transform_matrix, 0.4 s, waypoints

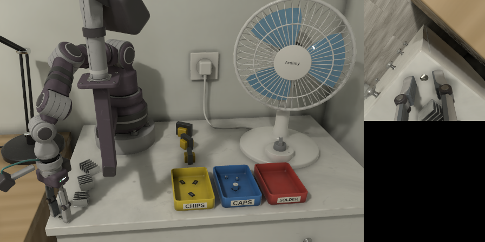R -113 -314 797, 0 0 -100, -82 57 0, 23. Camera 84 -866 1263, 8 89 -44, 100 -9 0
matrix: -0.574 -0.819 0.002 -0.113 -0.819 0.574 0.002 -0.314 -0.003 0.000 -1.000 0.797; gripper: 0.023

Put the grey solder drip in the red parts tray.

matrix: -0.574 -0.819 0.001 -0.114 -0.819 0.574 0.002 -0.314 -0.002 0.000 -1.000 0.796; gripper: 0.013
